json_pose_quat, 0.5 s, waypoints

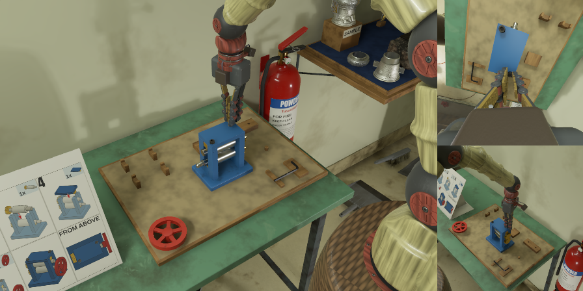R 619 -106 184, 0 0 -100, 99 17 0, 10. Base. Camera -43 548 880, 56 -51 -65, -69 -73 -2
{"arm": {"position": [0.619, -0.106, 0.184], "rotation": [0.000, -0.644, -0.765, 0.002], "gripper": 0.010}, "base": [0.000, 0.000, 0.000]}

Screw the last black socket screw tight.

{"arm": {"position": [0.620, -0.105, 0.183], "rotation": [-0.001, -0.961, -0.278, 0.004], "gripper": 0.000}}
